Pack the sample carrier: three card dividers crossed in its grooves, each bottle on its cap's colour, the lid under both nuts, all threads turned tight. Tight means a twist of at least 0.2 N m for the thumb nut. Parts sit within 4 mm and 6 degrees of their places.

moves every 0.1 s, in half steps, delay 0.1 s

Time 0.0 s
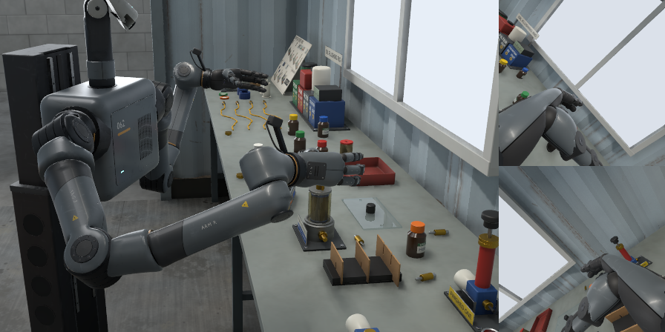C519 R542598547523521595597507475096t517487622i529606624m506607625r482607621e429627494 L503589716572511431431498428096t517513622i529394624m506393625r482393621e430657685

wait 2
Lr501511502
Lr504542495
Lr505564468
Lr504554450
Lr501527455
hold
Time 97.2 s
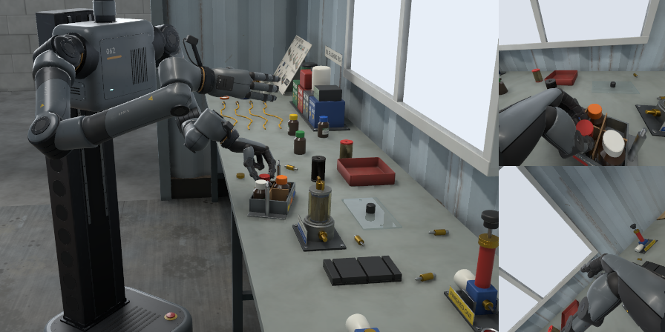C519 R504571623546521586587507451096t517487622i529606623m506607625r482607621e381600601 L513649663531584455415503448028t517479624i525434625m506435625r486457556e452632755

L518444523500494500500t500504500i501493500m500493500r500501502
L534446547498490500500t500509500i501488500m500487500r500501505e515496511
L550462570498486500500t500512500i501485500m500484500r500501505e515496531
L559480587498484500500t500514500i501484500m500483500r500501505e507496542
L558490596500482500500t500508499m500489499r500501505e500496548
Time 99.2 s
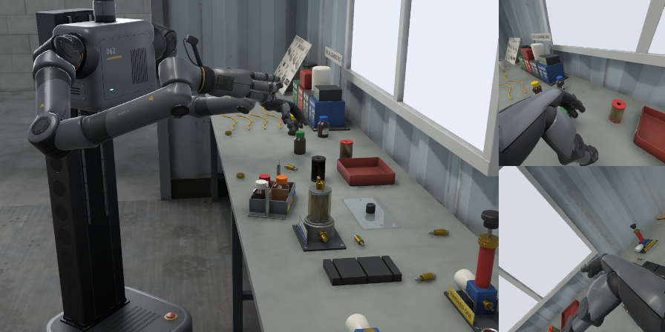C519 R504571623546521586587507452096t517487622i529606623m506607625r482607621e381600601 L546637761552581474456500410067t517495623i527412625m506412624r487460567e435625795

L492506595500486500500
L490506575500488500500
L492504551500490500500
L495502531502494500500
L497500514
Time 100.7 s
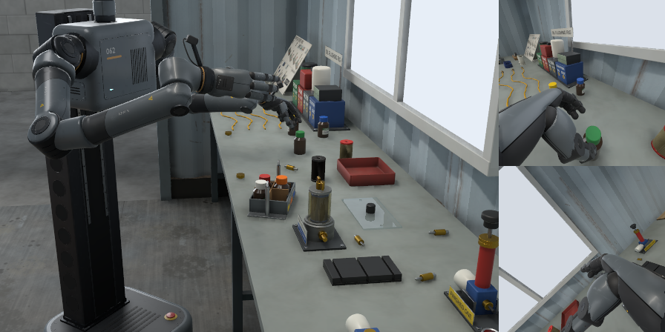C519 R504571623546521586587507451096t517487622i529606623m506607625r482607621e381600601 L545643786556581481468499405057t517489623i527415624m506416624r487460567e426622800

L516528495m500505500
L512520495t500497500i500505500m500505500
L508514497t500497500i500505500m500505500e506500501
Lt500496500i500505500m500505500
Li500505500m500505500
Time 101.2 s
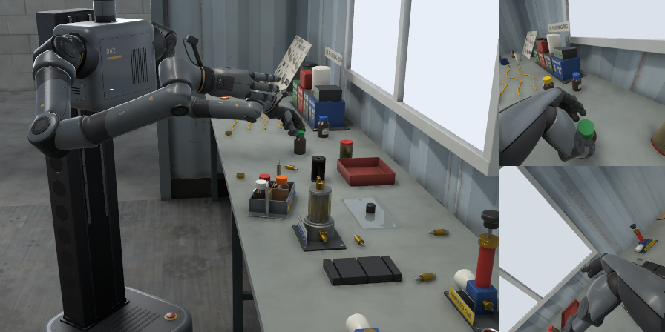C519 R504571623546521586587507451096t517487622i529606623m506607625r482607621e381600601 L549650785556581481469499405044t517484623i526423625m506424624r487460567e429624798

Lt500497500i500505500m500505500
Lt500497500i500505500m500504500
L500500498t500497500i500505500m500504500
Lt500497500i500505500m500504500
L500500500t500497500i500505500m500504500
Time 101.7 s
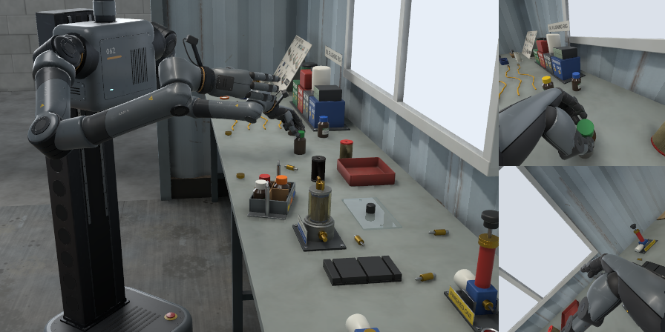C519 R504571623546521586587507451096t517487622i529606623m506607625r482607621e381600601 L550650785556581481469499405033t517479623i526430625m506431624r487460567e429624798

Lt500496500i500505500m500504500
Lt500501500i500499500m500505500
Lt500498500i500502500m500501500
Lt501487498i499507498m500504498r500500498
Lt502477494i499512497m500508496r500500497
L500492498502502500500t501481495i499509497m500507497
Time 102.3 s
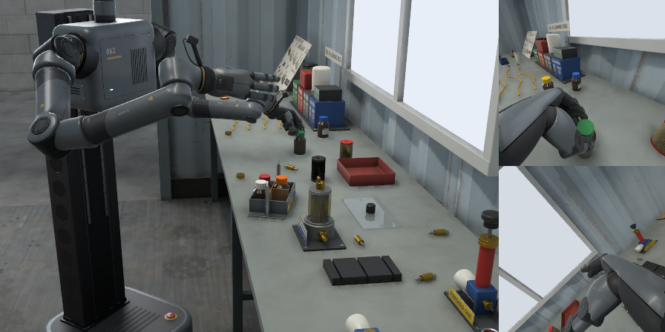C519 R504571623546521586587507451096t517487622i529606623m506607625r482607621e381600601 L550650785556581481469499405027t517478624i525434625m506435624r487460566e429624798

L501470494502504500500t501480495i499511497m500509497r500500497
L502450478500508500500r500500497
L503442444500518500500t502479495i499512497m500510497e521494508
L503442415500526500500t503477494i499513496m500511496r500500497e531494505
L502446400502530502500t504474493i499515496m500512495e536496499
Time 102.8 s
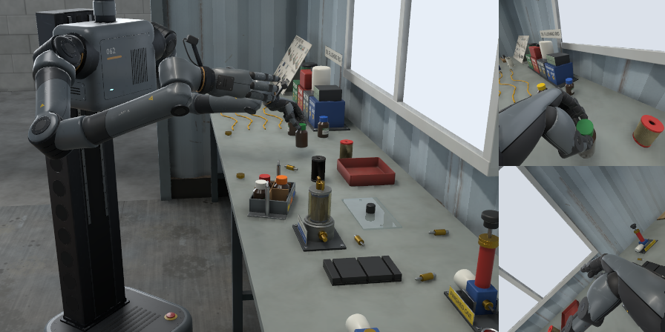C519 R504571623546521586587507452096t517487622i529606623m506607625r482607621e381600601 L550640776554581476459500409025t516476623i525434625m506435625r487460562e432623799

L499448394502532502500r500500497e540496495
L495450392500532500500r500499497e542498493
L489452391500532500500t503475492i499515495e543498490
L483456391500532500500e543498484
L479458391502532500500r500499499e545498480
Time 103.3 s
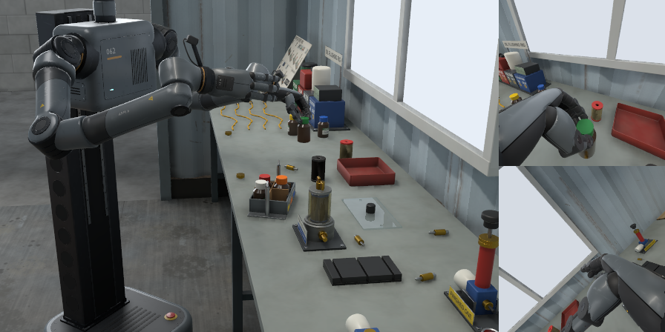C519 R504571623546521586587507451096t517487622i529606623m506607625r482607621e381600601 L548626746544582463434501425025t517476623i525434625m506435624r487459557e443622798

L475462392500534502500e546500478
L469462390500534502500e546500474
L463466391500532500500e544498470
L459470393500532500500e541498466
L453476394502532500500e537500465
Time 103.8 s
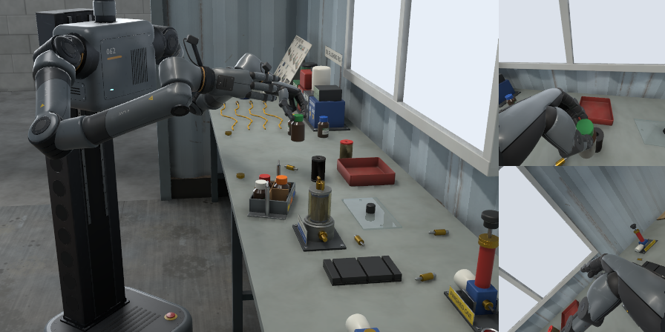C519 R504571623546521586587507451096t517487622i529606623m506607625r482607621e381600601 L540616715530583453414502449025t517476623i525434625m506435624r487458557e456622791

L447484394502532500500e533502463
L443494396500532500500e527504464
L440506401500534500500e519506466
L438526407500534500500e506508473
L443544422500530500500e495508486
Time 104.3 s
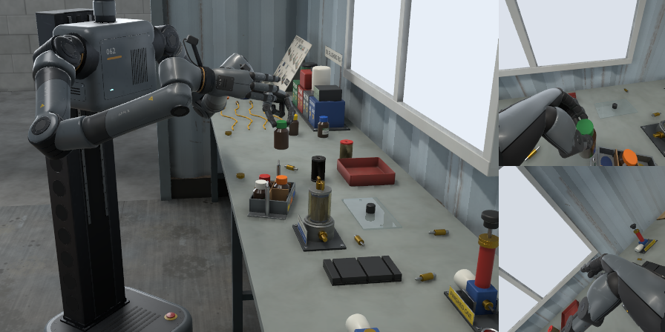C519 R504571623546521586587507451096t517487622i529606623m506607625r482607621e381600601 L524615686515583447403503477025t517476623i525434625m506435624r487458557e465622781

L460558447500526500500e486506505
L478558472500520500500
L491544491500514500500
L498524500498508500500
L500514502
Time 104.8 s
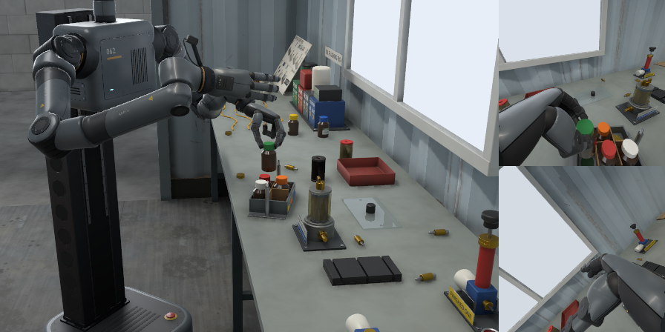C519 R504571623546521586587507451096t517487622i529606623m506607625r482607621e381600601 L516628676505584446400504496025t517476623i525434625m506435624r487458557e462623781

L500508500500502500500
hold
hold
L500500502
hold
hold
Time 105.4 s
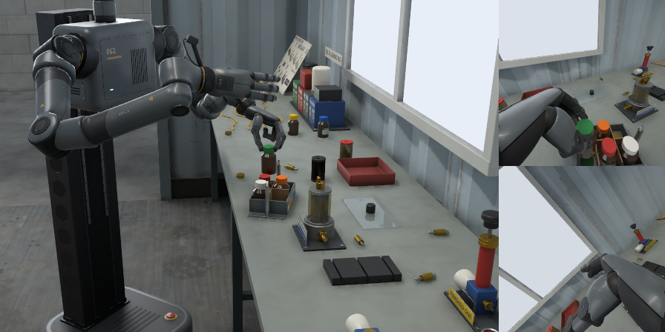C519 R504571623546521586587507452096t517487622i529606623m506607625r482607621e381600601 L516630676504584445400504498025t517476623i525434625m506435624r487458557e461623782

hold
L498502500502498502500
L496506500
L496512502502500502500
L496518504
L498522504
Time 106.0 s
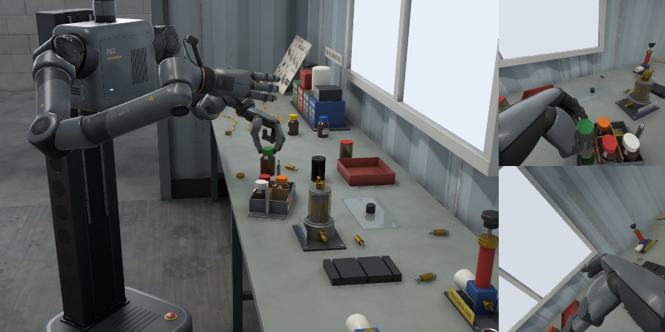C519 R504571623546521586587507451096t517487622i529606623m506607625r482607621e381600601 L516632676504584447400502497025t517476623i525434625m506435624r487458557e461624782

L498524502
L502522498
L503520494
L501518494
L500518498
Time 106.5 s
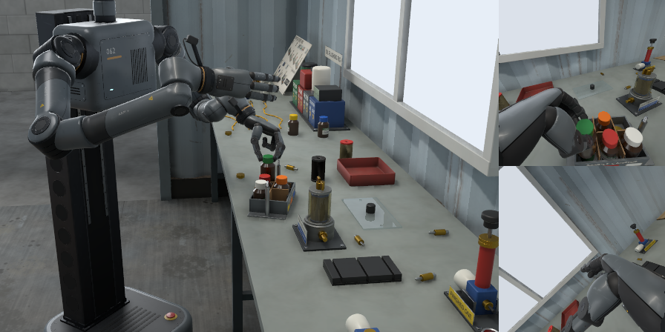C519 R504571623546521586587507451096t517487622i529606623m506607625r482607621e381600601 L516638676504585447400502497025t517476623i525434625m506435624r487458557e459625782

L500522500
L500528502e495500506
L498530502e495500508
L498528502
L498524502
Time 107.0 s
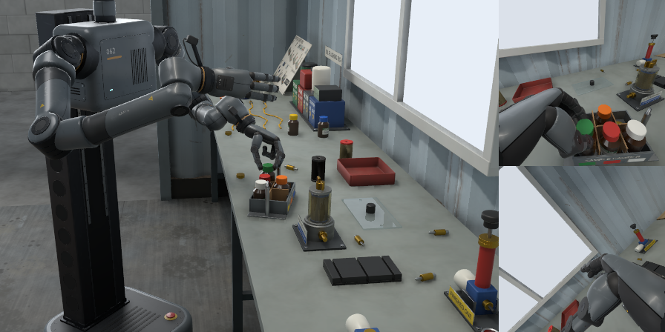C519 R504571623546521586587507451096t517487622i529606623m506607625r482607621e381600601 L516645676504584447400503497025t517476623i525434625m506435624r487458557e457625783

L498520502
hold
hold
hold
Lt502487497i499508498m500506498
Lt501500500i500501500m500501500
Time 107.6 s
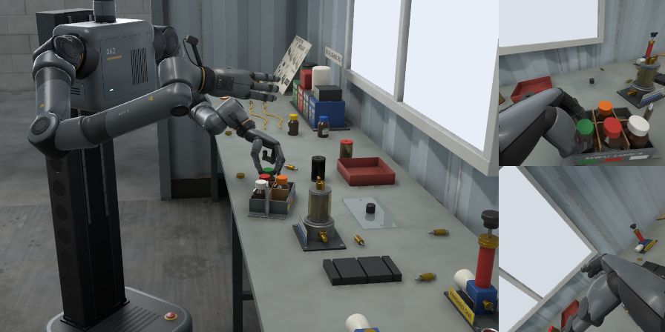C519 R504571623546521586587507451096t517487622i529606623m506607625r482607621e381600601 L516648676504585447400503497025t517476623i525434625m506435624r487458557e456625784

L498502502t500501500i500499500m500499500
L498498502t500501500i500498500m500498500
L498478502t500501500i500498500m500498500
L500454506t500502500i500498500m500498500
L510438525498490500500t500507500i501491500m500490500r500501504
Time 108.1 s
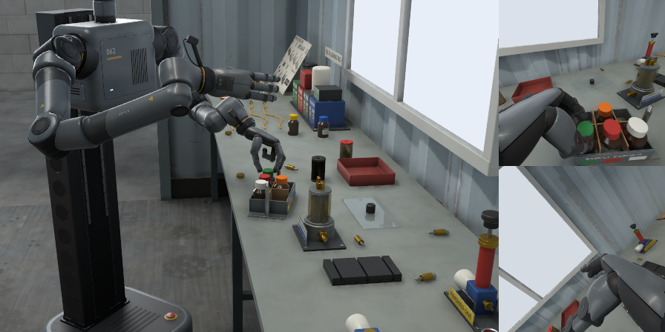C519 R504571623546521586587507451096t517487622i529606623m506607625r482607621e381600601 L516645676504585447400503497030t517478624i525431625m506432625r487458557e456625784

L522436550498480500500t500512500i501487500m500485500r500501505e503488518
L533452578498476500500t500515500i502483499m500482500r500500506e493484537
L540470597498474500500t500511500r500501506e476486548
L543484607498472500500r500501505e466486549
L543490609498470500500t500502500i500498500e464486547
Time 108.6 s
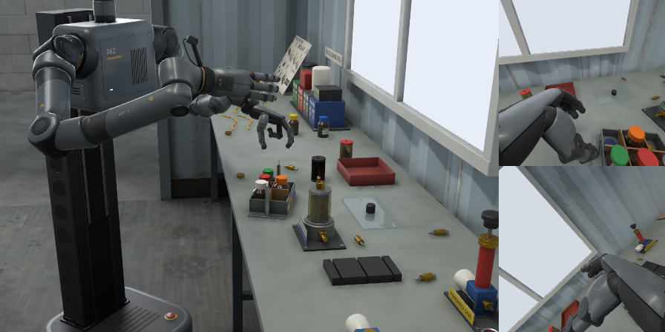C519 R504571623546521586587507452096t517487622i529606623m506607625r482607621e381600601 L524632695514583447403502478064t517494624i527413625m506413625r487459564e454622791

L543494609498470500500e461486543
L543498607498472500500e461488537
L541500607500472498500e460488531
L541502609500470498500e464490525
L541502609498470498500e466492521
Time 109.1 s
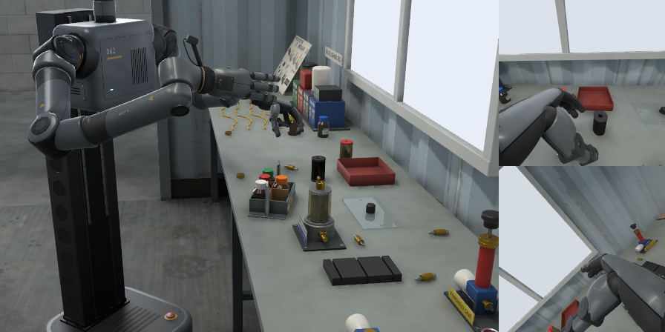C519 R504571623546521586587507452096t517487622i529606623m506607625r482607621e381600601 L536631725528582451412502452066t517495624i527412625m506412625r487460566e444619802

L539504609498472500500e469492517
L539504607500472500500e475494512
L537506607500470498500e479496510
L537506609498470498500e483498507
L537506609498472498500e488498505
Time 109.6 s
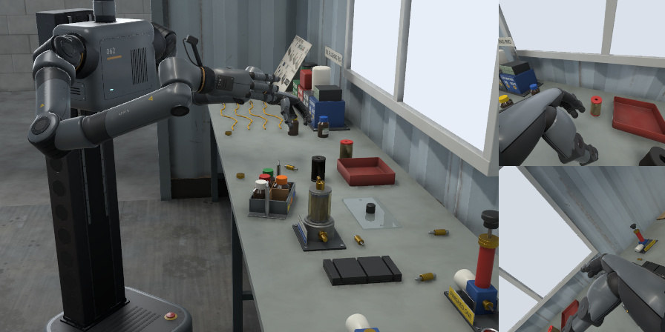C519 R504571623546521586587507452096t517487622i529606623m506607625r482607621e381600601 L547632755541581458428501430066t517495624i527412625m506412625r487460566e436616806

L537506609500472498500e494498502
L535508609500470498500
L535508607500470498500e504500500
L535508607500470498500e510498501
L533508608500472498500e516498499
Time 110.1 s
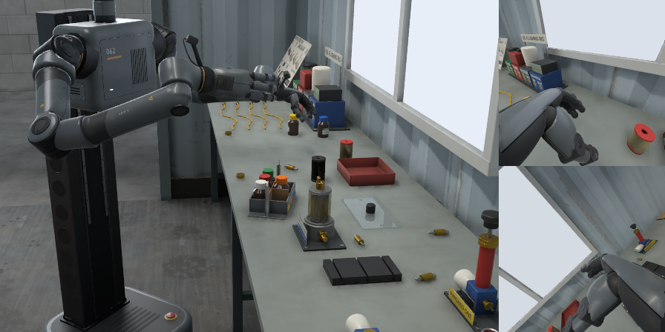C519 R504571623546521586587507451096t517487622i529606623m506607625r482607621e381600601 L557634786552580470449500414066t517495624i527412625m506412625r487460566e434616807

L533510610500472498500e518500497
L531510610500470498500e524498498
L531508608500470498500e530496498
L531508610500472498500e534494495
L531510606500472496500e538492495
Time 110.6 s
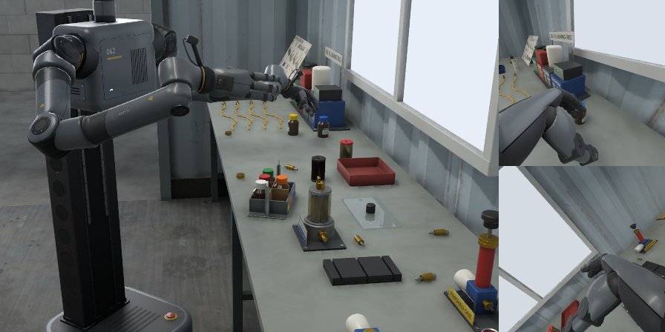C519 R504571623546521586587507451096t517487622i529606623m506607625r482607621e381600601 L566637817559579484474499403066t517495624i527412625m506412625r487460566e440615807

L526510590502476496500
L520506573502480498500
L514504551500486500500
L508502529500490500500
L503500514
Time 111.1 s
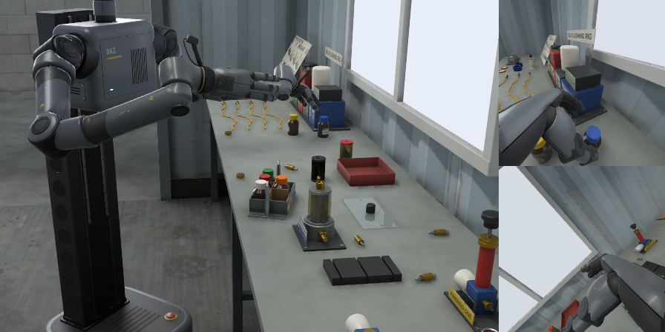C519 R504571623546521586587507451096t517487622i529606623m506607625r482607621e381600601 L572639838563578494493499400066t517495624i527412625m506412625r487460566e450613806

L500500506
L500500502
hold
hold
hold
L506510500t500495500i500505500m500505500
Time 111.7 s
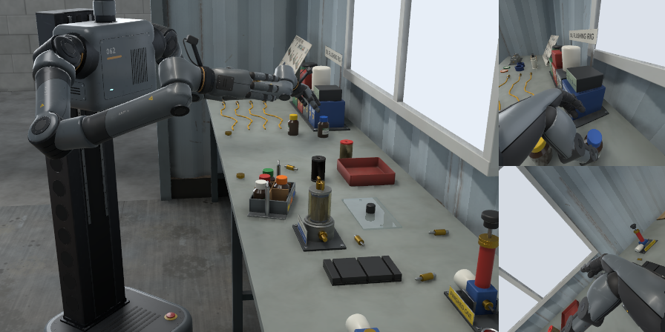C519 R504571623546521586587507451096t517487622i529606623m506607625r482607621e381600601 L572639839563578495494499400066t517495624i527412625m506412625r487460566e451613805

L512522499502500500500
L518532499t500495500i500505500m500505500
L520536496t500496500i500505500m500505500
L518532497t500496500i500505500m500505500
L516526499t500496500i500505500m500505500
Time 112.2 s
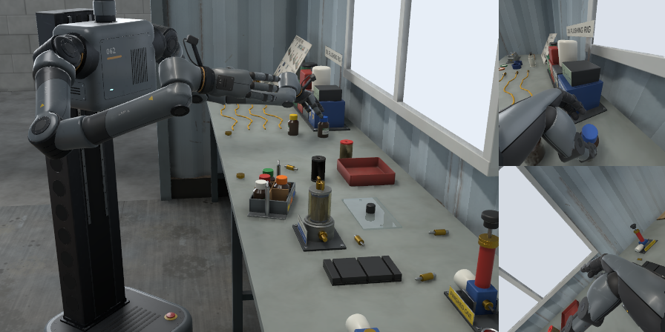C519 R504571623546521586587507451096t517487622i529606623m506607625r482607621e381600601 L576646839563578496494500400054t517489624i527419625m506419625r487460566e454614803

L512518499t500496500i500505500m500505500e514498497
L508514499t500496500i500505500m500505500e508496499
Lt500496500i500505500m500506500
Lt500496500i500505500m500506500
Lt500496500i500505500m500506500
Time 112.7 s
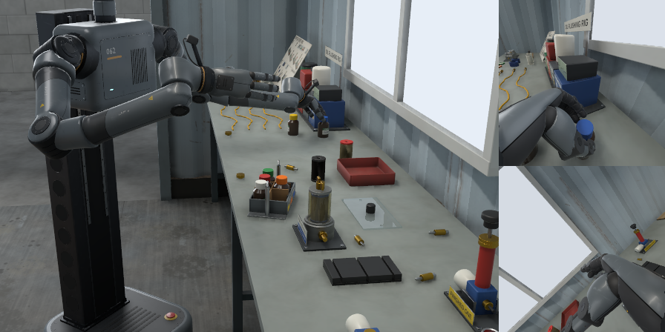C519 R504571623546521586587507451096t517487622i529606623m506607625r482607621e381600601 L579650839563578496494500400040t517483624i526426625m506427625r487460566e458613801

Lt500496500i500505500m500506500
L500500500t500495500i500505500m500506500
Lt500495500i500505500m500506500
Lt500499500i500505500m500503500
Li499505500m500500499
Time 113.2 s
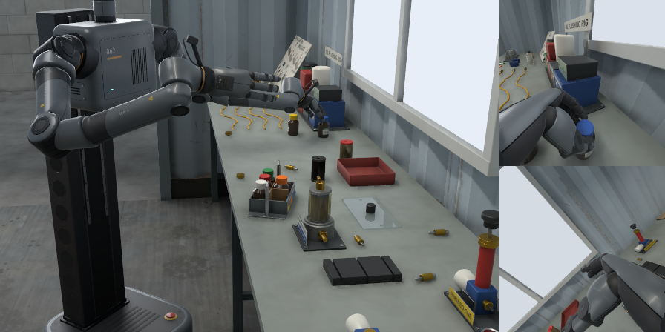C519 R504571623546521586587507451096t517487622i529606623m506607625r482607621e381600601 L579650839563578496494500400029t517479624i525433625m506434625r487460566e458613801

Lt501490498i500504499m500505498
Lt502479495i499507497m500509496r500500497
Lt503470492i499511496m500513495
Lt502472492i499512496r500500497
L500490498i499513496m500514494r500500497
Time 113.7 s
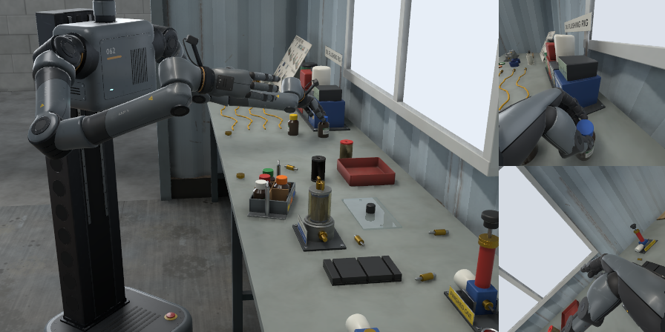C519 R504571623546521586587507452096t517487622i529606623m506607625r482607621e381600601 L579650839563578496494500400026t517477624i525434625m506435625r487460564e458613801

L497470492500502500500r500500497
L492452473500508500500
L481450439500518500500r500500497
L471454412500524500500e455506518
L467456398500526500500e455504518
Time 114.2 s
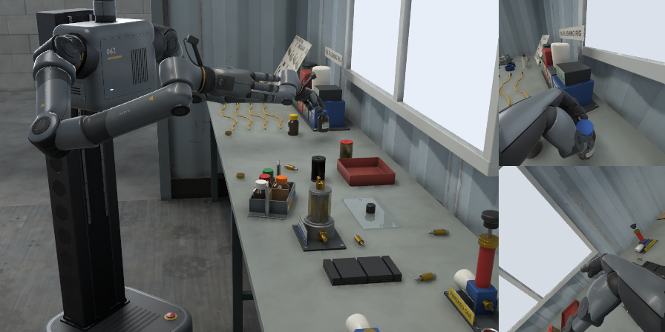C519 R504571623546521586587507452096t517487622i529606623m506607625r482607621e381600601 L576641829562578491485500401025t517477624i525434625m506435625r487460560e453614803

L467462392500528502500r500499498e461504513
L467464390500528502500e467504509
L469466390500528502500e475502508
L467466390500530500500t503474492r500499499e480500506
L467468388500530500500e484500505
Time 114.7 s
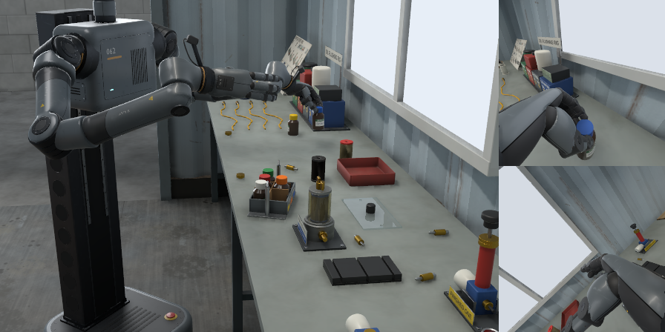C519 R504571623546521586587507452096t517487622i529606623m506607625r482607621e381600601 L567630799557578476460501408025t517477624i525434625m506435624r487459557e443615806

L467468388500530502500e492498503
L467470388502528502500e500498502
L469472388500528500500e506498501
L469474386500528500500e512498499
L467474386500530500500e518498495
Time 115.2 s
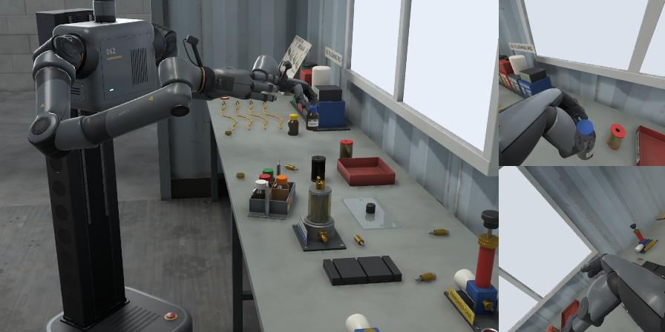C519 R504571623546521586587507452096t517487622i529606623m506607625r482607621e381600601 L558622768549579463438502422025t517477624i525434625m506435624r487458557e442615807

L467474388500530500500e523500492
L467476388500528502500e531500489
L467478386502528502500e537500485
L469482386502528500500e541500481
L469484386500528500500e544500476
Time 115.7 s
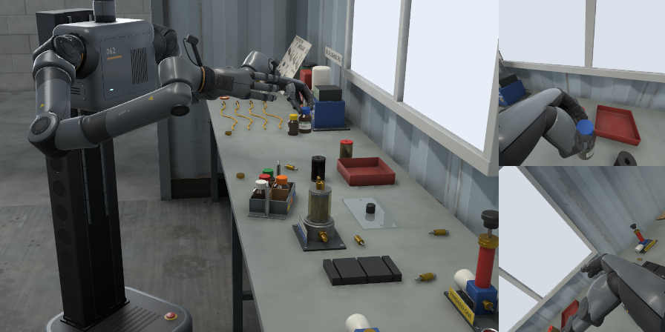C519 R504571623546521586587507451096t517487622i529606623m506607625r482607621e381600601 L548616737537580453419503441025t517477624i525434625m506435624r487458557e449615804

L467486386500528500500e546502472
L467488386500530500500e547502466
L467492386500530500500e547504460
L467498386500528500500e546504452
L467506386500528500500e542506448
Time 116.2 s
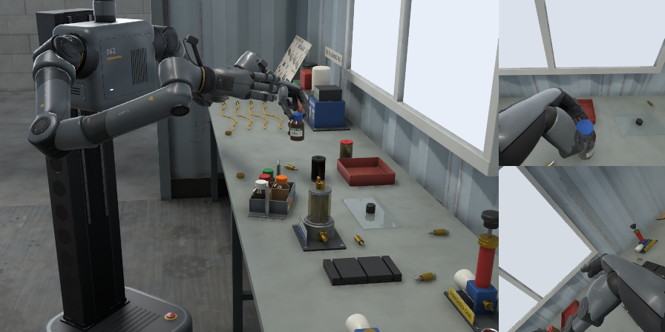C519 R504571623546521586587507451096t517487622i529606623m506607625r482607621e381600601 L539613705524580446406504465025t517477624i525434625m506435624r487458557e462615796

L467516386500528500500e536508447
L469530390500528500500
L474544406500528500500
L480556433500524500500
L489552463500516500500
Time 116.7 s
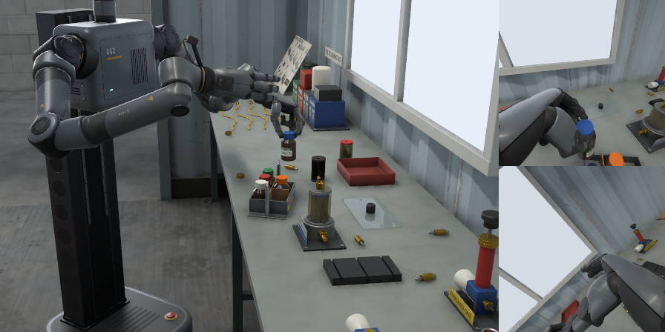C519 R504571623546521586587507451096t517487622i529606623m506607625r482607621e381600601 L530621676510581442401504490025t517477624i525434625m506436624r487458557e471617782

L495538486500512500500
L498524498
L500514500498502500500
L500506500
L500502500
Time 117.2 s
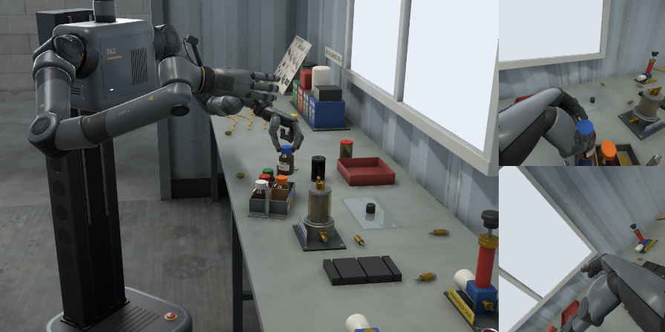C519 R504571623546521586587507451096t517487622i529606623m506607625r482607621e381600601 L529629673505581442400505497025t517477624i525434625m506436624r487458557e469619781

L500502500
hold
hold
hold
L498502502
L496506502502500500500e502496506
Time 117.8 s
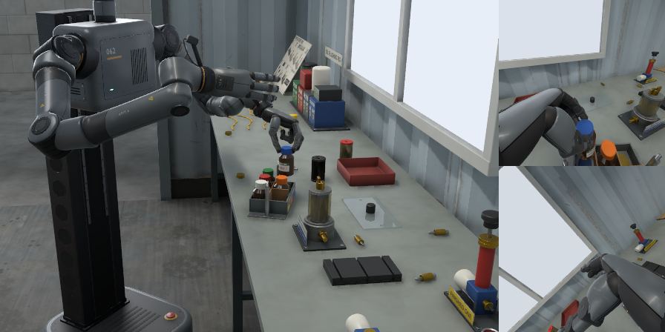C519 R504571623546521586587507452096t517487622i529606623m506607625r482607621e381600601 L529630673505581442400505497025t517477624i525434625m506436624r487458557e469619781

L498512502
L502518502
L502524502
L500524500
L496522498
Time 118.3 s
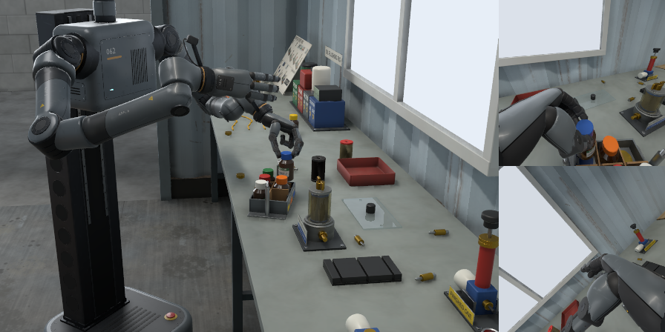C519 R504571623546521586587507451096t517487622i529606623m506607625r482607621e381600601 L529635673505582442400505497025t517477624i525434625m506436624r487458557e468619782

L494518497
L494518499
L496520500
L498522500
L500526500
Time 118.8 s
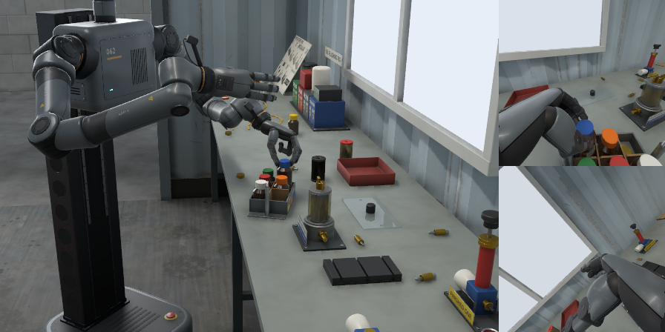C519 R504571623546521586587507451096t517487622i529606623m506607625r482607621e381600601 L528641673505581442400505497025t517477624i525434625m506436624r487458557e466621782

L502530502500502500500
L502530502
L500524502
L500518500e498500502
L500510500
